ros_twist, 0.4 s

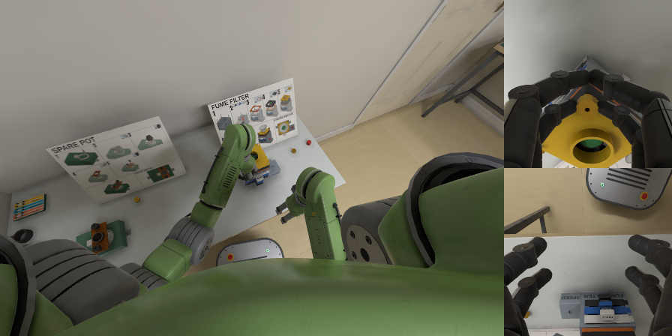R 233 -190 179, 0 0 -100, -26 97 0, 79, tips 18 -48 147, 18 47 146, -18 48 147, -18 -48 147. L 416 -31 161, 0 0 -100, 59 81 0, 0, tips 19 7 143, 18 -5 142, -18 -18 147, -18 17 146. Base. Camera 94 -11 859, 44 -7 -89, -17 -99 0

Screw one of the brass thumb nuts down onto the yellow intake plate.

right_twist: {linear: {x: 0.000, y: 0.000, z: 0.000}, angular: {x: 0.00, y: 0.00, z: 0.00}}
right_gripper: {position: 0.080}
right_thumb: {thumb_x: 0.000, thumb_y: 0.000, thumb_z: 0.000}
right_index: {index_x: 0.000, index_y: 0.000, index_z: 0.000}
right_middle: {middle_x: 0.000, middle_y: 0.000, middle_z: 0.000}
right_ring: {ring_x: 0.000, ring_y: 0.000, ring_z: 0.000}
left_twist: {linear: {x: 0.032, y: 0.017, z: 0.001}, angular: {x: 0.00, y: 0.00, z: -2.02}}
left_gripper: {position: 0.010}
left_thumb: {thumb_x: 0.000, thumb_y: 0.027, thumb_z: 0.011}
left_index: {index_x: 0.000, index_y: -0.039, index_z: 0.016}
left_middle: {middle_x: 0.000, middle_y: -0.039, middle_z: 0.017}
left_ring: {ring_x: 0.000, ring_y: 0.039, ring_z: 0.017}
cmd_vel: {linear: {x: 0.000, y: 0.000}, angular: {z: 0.000}}
